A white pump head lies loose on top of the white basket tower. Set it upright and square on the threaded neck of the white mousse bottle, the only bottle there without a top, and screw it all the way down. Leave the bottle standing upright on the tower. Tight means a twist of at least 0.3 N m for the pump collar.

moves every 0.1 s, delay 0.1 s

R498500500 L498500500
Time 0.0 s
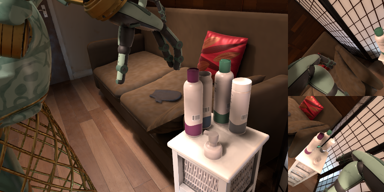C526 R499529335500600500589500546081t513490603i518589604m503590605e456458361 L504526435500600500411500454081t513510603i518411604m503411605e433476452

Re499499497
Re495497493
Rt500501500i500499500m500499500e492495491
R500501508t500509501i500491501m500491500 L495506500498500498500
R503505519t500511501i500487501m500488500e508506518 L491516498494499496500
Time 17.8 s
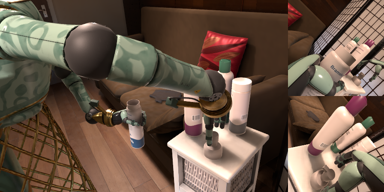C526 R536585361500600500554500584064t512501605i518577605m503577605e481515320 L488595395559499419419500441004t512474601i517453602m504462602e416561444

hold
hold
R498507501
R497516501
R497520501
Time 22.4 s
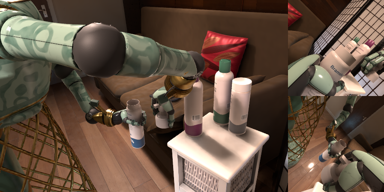C526 R503579378501600500436500577040t513512604i517564605m503563605e486515328 L488595395559499419419500441004t513474601i517453602m504463602e416561444

R474487529500463501500e513502537
R475488528500466501500
R476489526500470501500
R478489525500473500500 Lm500507497
R479491523501477500500
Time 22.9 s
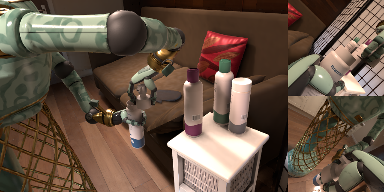C526 R490572393500600499402500521040t513512604i517564605m503563605e491513347 L488595395559499419419500441004t513474601i517453602m504463602e416561444

R481493521501482500500
R484496517500486500500
R489502511500491500500
R494508505500496500500
R497507501
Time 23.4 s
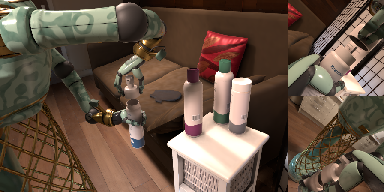C526 R482571402500600500400500494040t513512604i517564605m503563605e491514358 L488595395559499419419500441004t513474601i517453602m504462602e416561444

R498502500
hold
hold
R497503500502504498500
R496506499503508496500
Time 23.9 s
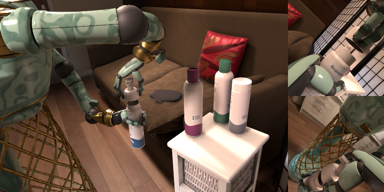C526 R482572402500600500400500493040t513512604i517564605m503563605e491514358 L488595395559499419419500441004t513474601i517453602m504462602e416561444

R496507498503510496500t500525494i500483496
R497507499503510496500
R497506500502506497500
R498504500
R501502500
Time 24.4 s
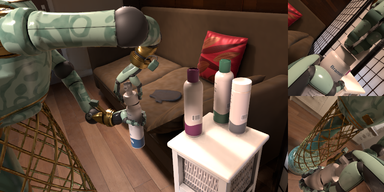C526 R481576402508600505401507509040t511512604i518564605m504563605e491514351 L488595395559499419419500441004t513474601i517453602m504462602e416561444

R503501501500500502500
R503501501500498505500
R501501500499495506500
R500501500499492505500
R499500500500493504500
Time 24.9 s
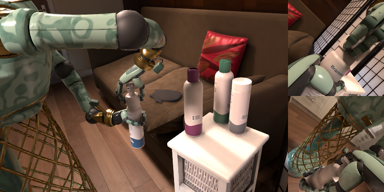C526 R483577402501600504400501505040t511512604i519564605m504564606e491516354 L488595395559499419419500441004t513474601i517453602m504462602e416561444

R499500501500508503500t503525495m500490497e499507496
R499500501499522502500 L498499500
R499501499500512501500
R498501499500496500500
R498501501500493499500
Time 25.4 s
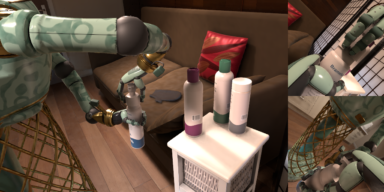C526 R483577402496600504401495516040t510512604i519564605m504564606e490518352 L488595395559499419419500441004t513474601i517453602m504462602e416561444

hold
Rt505526494
hold
hold
R498498500500500500500
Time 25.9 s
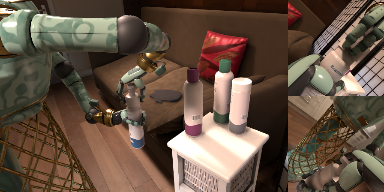C526 R483578402496600504401496510040t512512604i519564605m503564605e490518353 L488595395559499419419500441004t513474601i517453602m504462602e416561444

R498496500
R498495500500499500500
R498494500
R498493500
R498493500
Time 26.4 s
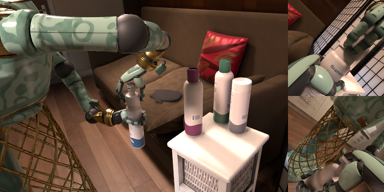C526 R483576402496600504400495509040t513511605i519564605m503563605e491517353 L488595395559499419419500441004t513474601i517453602m504462602e416561444

R498496500
hold
hold
hold
R498500500500499499500 Lt503478492i500508497
